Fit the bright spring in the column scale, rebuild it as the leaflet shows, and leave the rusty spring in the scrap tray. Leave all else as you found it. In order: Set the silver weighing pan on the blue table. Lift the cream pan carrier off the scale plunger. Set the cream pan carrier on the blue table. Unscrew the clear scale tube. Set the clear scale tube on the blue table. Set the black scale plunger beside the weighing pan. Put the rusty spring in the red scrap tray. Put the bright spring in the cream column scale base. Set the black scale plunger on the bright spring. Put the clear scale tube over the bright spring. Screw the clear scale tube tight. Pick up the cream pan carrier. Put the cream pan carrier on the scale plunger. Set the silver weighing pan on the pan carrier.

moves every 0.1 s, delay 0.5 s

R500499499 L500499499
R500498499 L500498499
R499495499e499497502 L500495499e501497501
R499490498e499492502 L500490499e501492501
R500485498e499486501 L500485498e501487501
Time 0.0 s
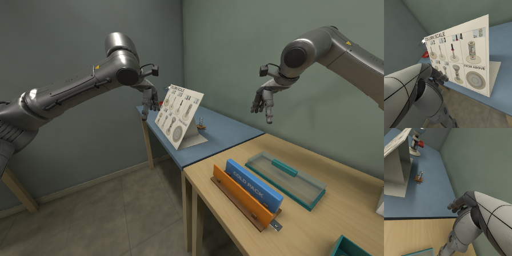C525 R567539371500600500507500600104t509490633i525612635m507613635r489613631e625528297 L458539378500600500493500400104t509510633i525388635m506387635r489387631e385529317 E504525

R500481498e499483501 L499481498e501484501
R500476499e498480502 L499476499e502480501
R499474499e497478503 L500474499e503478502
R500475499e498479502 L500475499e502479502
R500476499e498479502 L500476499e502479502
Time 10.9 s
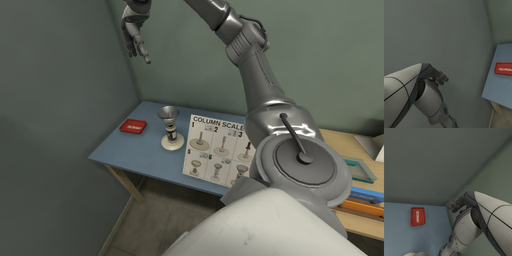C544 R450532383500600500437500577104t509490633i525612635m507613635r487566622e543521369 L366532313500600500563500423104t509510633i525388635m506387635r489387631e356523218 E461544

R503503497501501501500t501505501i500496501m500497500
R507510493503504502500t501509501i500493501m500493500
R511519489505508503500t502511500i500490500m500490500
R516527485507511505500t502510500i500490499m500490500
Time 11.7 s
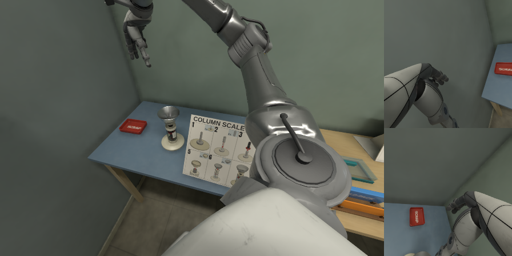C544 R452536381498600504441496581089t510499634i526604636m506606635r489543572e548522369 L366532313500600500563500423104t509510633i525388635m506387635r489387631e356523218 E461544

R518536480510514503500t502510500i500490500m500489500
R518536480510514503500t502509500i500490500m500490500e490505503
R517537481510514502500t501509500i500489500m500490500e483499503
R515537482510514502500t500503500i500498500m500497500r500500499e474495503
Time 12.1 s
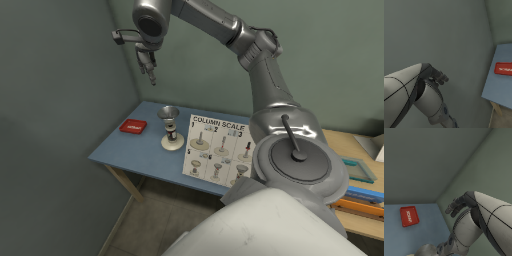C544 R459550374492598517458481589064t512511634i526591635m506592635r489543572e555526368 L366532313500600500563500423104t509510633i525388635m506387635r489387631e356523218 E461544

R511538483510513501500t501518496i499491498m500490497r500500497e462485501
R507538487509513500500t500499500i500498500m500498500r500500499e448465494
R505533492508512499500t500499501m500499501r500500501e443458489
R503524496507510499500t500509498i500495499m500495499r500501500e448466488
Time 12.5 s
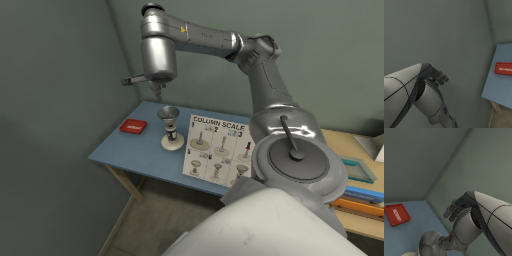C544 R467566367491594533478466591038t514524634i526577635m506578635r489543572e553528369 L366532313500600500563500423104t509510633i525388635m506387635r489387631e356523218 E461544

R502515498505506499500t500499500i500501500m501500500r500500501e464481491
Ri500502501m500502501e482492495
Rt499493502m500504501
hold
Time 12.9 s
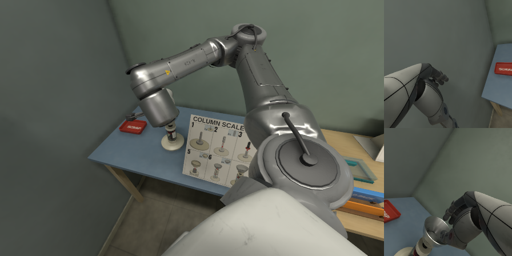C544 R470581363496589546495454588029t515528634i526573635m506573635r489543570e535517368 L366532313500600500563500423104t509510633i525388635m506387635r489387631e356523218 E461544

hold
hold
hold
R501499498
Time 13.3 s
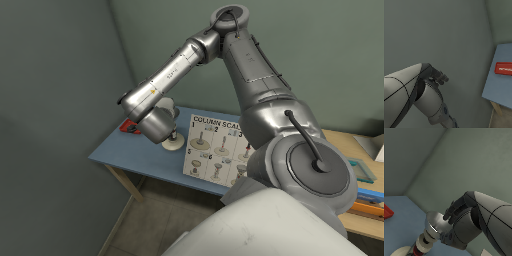C544 R471585363499586550499450586030t515528634i526574636m507574635r489543571e526512365 L366532313500600500563500423104t509510633i525388635m506387635r489387631e356523218 E461544

hold
R501499499
hold
hold
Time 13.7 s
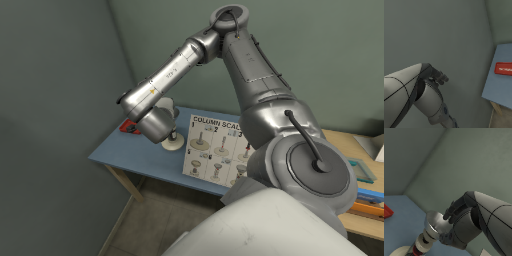C544 R471585363499587550499450587030t515528634i526574636m507574635r489543571e526512365 L366532313500600500563500423104t509510633i525388635m506387635r489387631e356523218 E461544

R501506502t501504500i500497500m500499500e496498498
R501513506t501507500i500494500m500495500e493496497
R500519509i500494500e490497497
R500521509t501505500i500493500m500495500e488499498
R500519508t501505500i500494500m500495500e487499497
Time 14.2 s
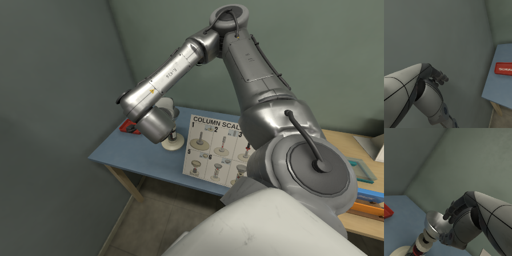C544 R471585363499587550499450587030t515528634i526574636m507574635r489543571e526512365 L366532313500600500563500423104t509510633i525388635m506387635r489387631e356523218 E461544

R501514506i500493499m500495500e489497497
R501507503t501505500i500493499m500495500e493497497
Rt501505500i500494500m500495500
Rt501505500i500496500m500495500
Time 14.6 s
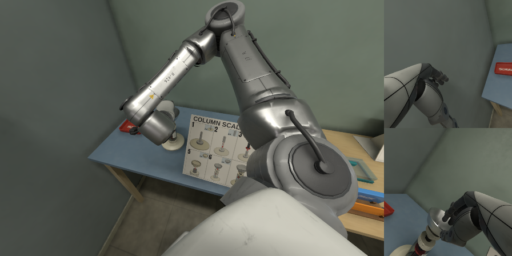C544 R471592366499586550499450586017t516535634i526567636m507569635r489543571e522510364 L366532313500600500563500423104t509510633i525388635m506387635r489387631e356523218 E461544

Rt500500499i499500500m500495500
Rt500499499i500500499m500495500
Rt501511497i499494498m500497498
Rt504530488i497485495m499490494r500500497
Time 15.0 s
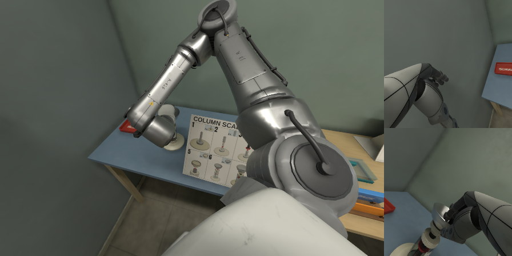C544 R471596368499586550499450586004t517540635i526559636m507562635r489543571e519509363 L366532313500600500563500423104t509510633i525388635m506387635r489387631e356522218 E461544

Rt506544476i494479490m498483489
Rt507545472i493476487m498479486r500500497
Rt506545473i492476487r500500497
Rt506544473r500500497
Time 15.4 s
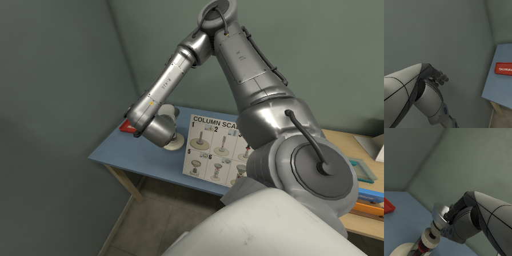C544 R471596368499587550499450587001t517540634i526557635m507558635r489543571e519509363 L366532313500600500563500423104t509510633i525388635m506387635r489387631e356522218 E461544

Rt506544473m498479487r500500497
Rt506544473r500501497
Rt506544473r500501497
Rt506544473r500501497
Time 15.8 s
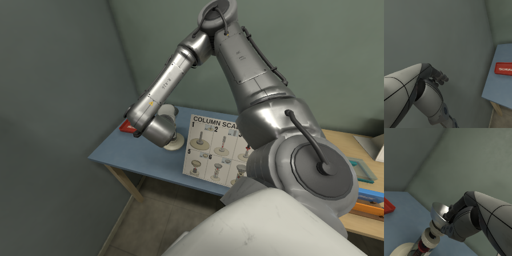C544 R471596368499587550499450587000t517544634i527556635m507558635r489544567e519509363 L366532313500600500563500423104t509510633i525388635m506387635r489387631e356522218 E461544

R502500500t506544473
Rt506544473i493475487r500501498
Rt506544473
Rt506544473r500502499
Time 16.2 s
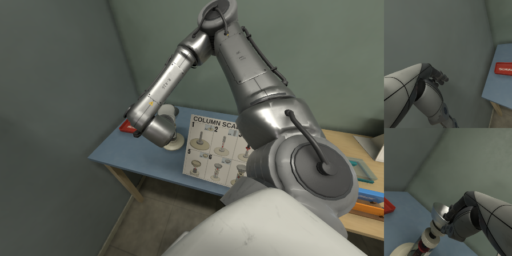C544 R471596368499587550499450587000t517544634i527557636m506558635r489544563e519509363 L366532313500600500563500423104t509510633i525388635m506387635r489387631e356522218 E461544

Rt506544473i494474486
R501493499t506543473e499493497
R501482499t506543474e501479491
R498469498t506543474e506468487
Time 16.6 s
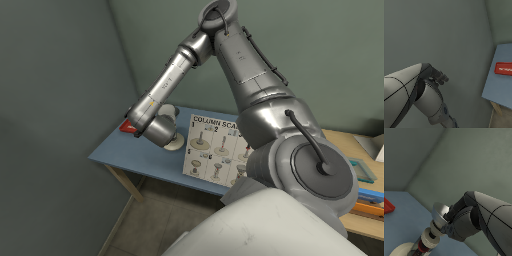C544 R471596368499587550499450587000t518544634i525557636m506558635r489546561e519509363 L366532313500600500563500423104t509510633i525388635m506387635r489387631e356522218 E461544

R494458497500498500500t506543474e513466485
R482466494500497500500t506543474m499480488
R468491490500496500500t506543474
R458516488500496500500t505543474
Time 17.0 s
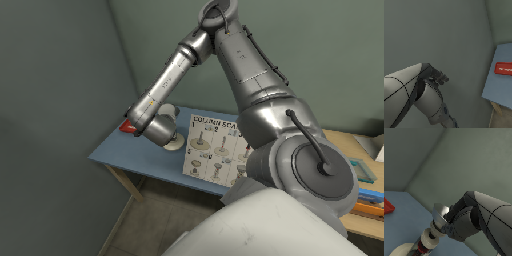C544 R471593368499587550499450587000t518544634i525557636m506558635r489547560e520505361 L366532313500600500563500423104t509510633i525388635m506387635r489387631e356522218 E461544

R455529489500496500500t505543474
R458534489500496500500t505543474
R461536488500496500500t505543474
R464537487500496501500t505543474
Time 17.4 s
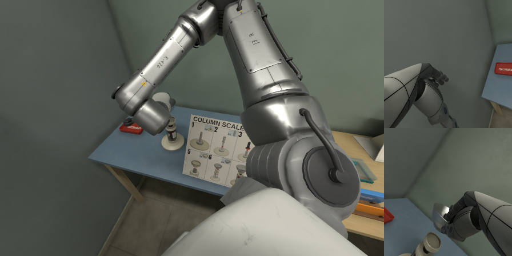C544 R463582366497587550495450587000t518544634i525557636m506558635r489547560e518496357 L366532313500600500563500423104t509510633i525388635m506387635r489387631e355523218 E461544

R467540488500495501500t505543474
R472544491500495501500t505543474
R478549494500495501500t505543474
R486552496500496501500t505543474i493473485
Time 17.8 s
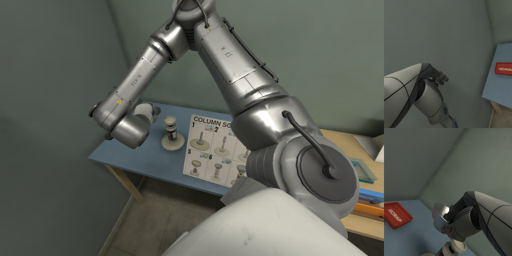C544 R446596361496587549490450586000t517544634i525557636m506558635r489547560e499507355 L366532313500600500563500423104t509510633i525388635m506387635r489387631e357523218 E461544

R494553497500496501500t505543474
R499549498500496501500t505543475
R502541499t505543475
R503529500t505543475
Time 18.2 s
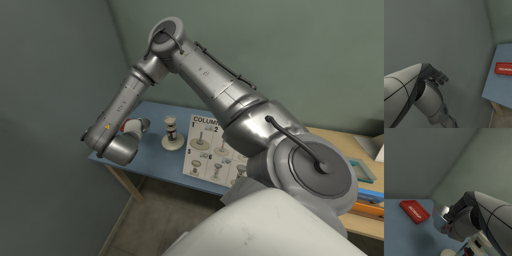C544 R433614358493587549485451586000t517544634i525557636m506558635r489547560e485522353 L366532313500600500563500423104t509510633i525388635m506387635r489387631e356523218 E461544

R503519500t504543475
R502511500t501524490i496486494m500490495
Rt500501500i500499500m500499500
R501501500t500499500i500501500m499500500
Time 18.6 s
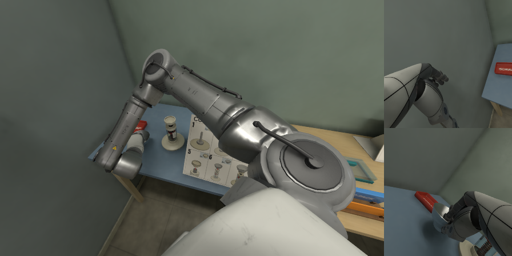C544 R430634357490587549482450585000t517544634i526557636m506558635r489547560e479538351 L366532313500600500563500423104t509510633i525388635m506387635r489387631e356523218 E461544

Rm499501500
Rt500501499i500501499m500501499
Rt500500499m500501499
Rt500496499i500505499m500505499
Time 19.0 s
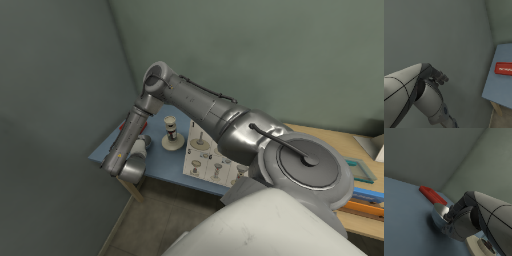C544 R431640357490587549482450585000t517543634i525558636m507558635r489547560e478543351 L366532313500600500563500423104t509510633i525388635m506387635r489387631e356523218 E461544

Rt499492499i500510499m500508500r500498505
Rt498490500i500511500m501511501
Rt498490501i500510501m501511501r500499506
Rt499494501m500506501r500499506
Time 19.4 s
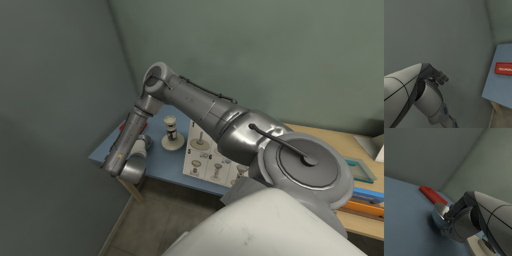C544 R431640357490587549482450585003t517541634i526560636m506560635r489547560e478543351 L366532313500600500563500423104t509510633i525388635m506387635r489387631e356523218 E461544

Rm500502500r500499505
Rr500499503
R502496499r500499502
R502485498
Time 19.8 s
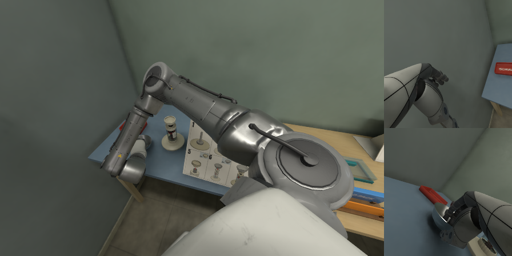C544 R431640357490587549482450585025t515530634i526571635m507572635r489545566e478543351 L366532313500600500563500423104t509510633i525388635m506387635r489387631e356523218 E461544

R502472496499499500500t500499500i500501500m500502500
R503458495497498499500t499495500i500505500m500505500
R504449495494497498500t499492500i500508500m500508500
R506445497491496498500t498490500i500510500m500510500
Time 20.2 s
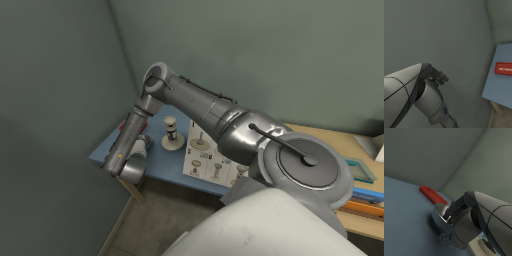C544 R431640357490587549482450585030t515527634i526574636m507574635r489544571e478543351 L366532313500600500563500423104t509510633i525388635m506387635r489387631e356523218 E461544

R510446501489496497500t498489500i500511500m500511500
R521452510488495497500t498489500i500511500m500511500
R532461518487495496500t498490500i500510500m500510500
R541473526487495496500
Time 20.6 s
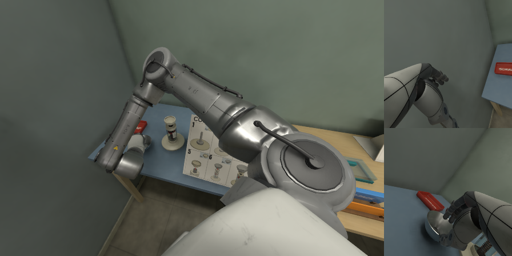C544 R431624355489589545479454586040t514523634i526579636m507579635r489543571e483529352 L366532313500600500563500423104t509510633i525388635m506387635r489387631e356523218 E461544

R545482530488495496500
R546487532488495496500
R546489532488495496500
R545489531489496496500
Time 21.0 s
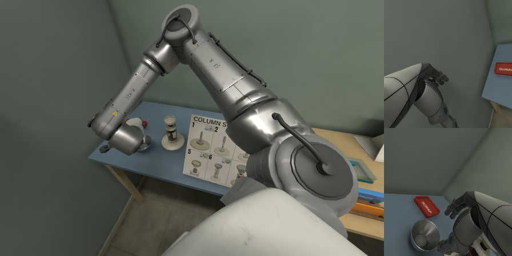C544 R439606358491595529471469591067t512509635i526593636m507593635r489543572e504509358 L366532313500600500563500423104t509510633i525388635m506387635r489387631e356523218 E461544

R541490528490496496500
R531492522492497497500
R521495515495498498500
R511497507497499499500
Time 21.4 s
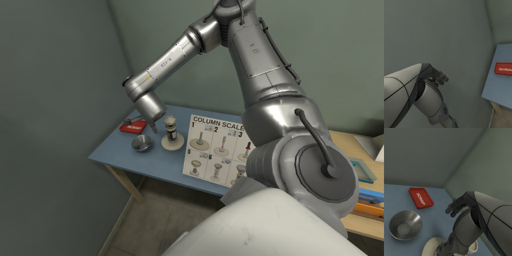C544 R457600370495599512463487592073t511506634i526596636m507596635r489543572e537503362 L366532313500600500563500422104t509510633i525388635m506387635r489387631e356523218 E461544

hold
R500499499500500499500
hold
hold
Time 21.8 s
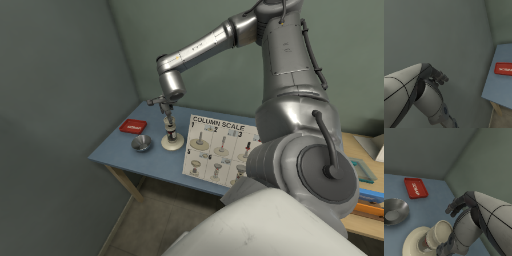C544 R470597379499600501459499591073t511506634i526596636m507596635r489543572e557503360 L366532313500600500563500423104t509510633i525388635m506387635r489387631e355523218 E461544

R500507498t500499500i500499500m500498500
R499515498t500502500i500496500m500495500
R499518498m500495500e487505505
R500515499i500496500m500495500
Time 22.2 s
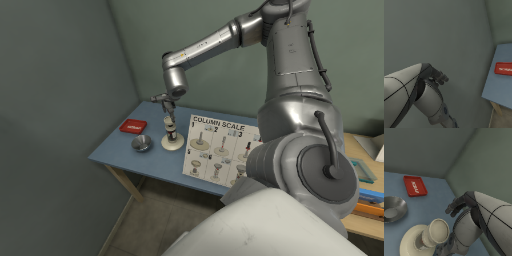C544 R471597380500600500458500591073t511506634i526596636m507596635r489543572e558503360 L366532313500600500563500423104t509510633i525388635m506387635r489387631e356523218 E461544

R500508498t500502500i500496500m500495500
R501503498i500496500m500495500
Ri500496500m500495500
Rt500502500i500495500m500495500
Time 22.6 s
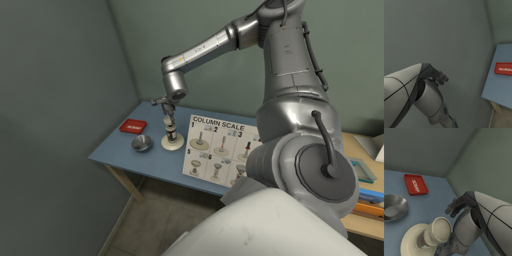C544 R470602379500600500458500591069t511507634i526592636m507592635r489543572e556505361 L366532313500600500563500423104t509510633i525388635m506387635r489387631e356523218 E461544

Ri500495500m500495500
Rt500502500i500495500m500499500
R500499499t501503500i500494500
Ri500499500
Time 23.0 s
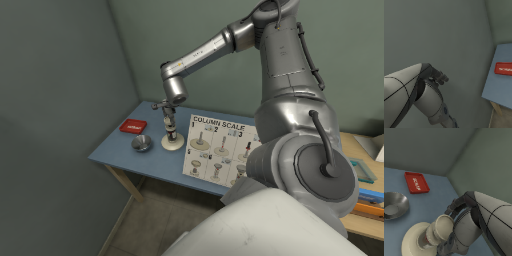C544 R471604379500600500458500591061t512509635i526588636m507585636r489543572e555506362 L366532313500600500563500423104t509510633i525388635m506387635r489387631e356523218 E461544

Rt500500499i500498499m500499499
Rt500511499i499493499m500494499r500500498
Rt501522497i498487498m500489497r500500497
Rt502529495i498484497m500486496r500500497
Rt502528495r500500497
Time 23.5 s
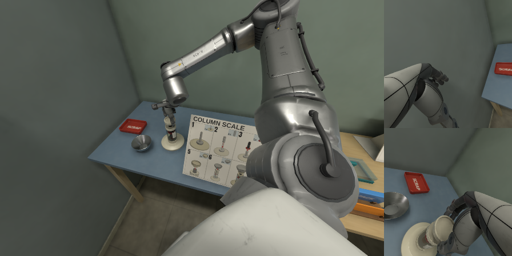C544 R471604379500600500458500591055t512511634i526582636m507583636r489543572e555506362 L366532313500600500563500423104t509510633i525388635m506387635r489387631e356523218 E461544

Rt502530494i498482496m499485496r500500497
R500498498t502530495r500500497
Rt502529495r500501497
Rt502530494m500485496r500501497
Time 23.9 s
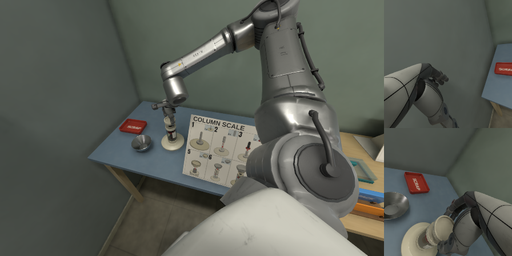C544 R471604379500600500458500591052t512513634i526581636m507581635r489543569e555506362 L366532313500600500563500423104t509510633i525388635m506387635r489387631e356523218 E461544

Rt502530494r500501497
Rt502530494r500501497
Rt502530494
R500493498t501530494r500501499
